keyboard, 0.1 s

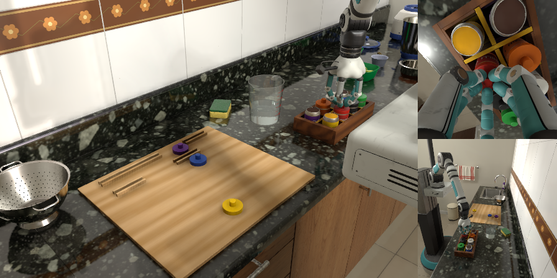R 408 511 1097, 0 100 0, 58 0 82, 17, tips 0 -15 147, 15 -5 146, 9 14 147, -10 14 146, -15 -5 147. Base. Camera 1463, -2 50 86, 100 3 0

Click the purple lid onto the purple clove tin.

> a10 r6 s6 z10
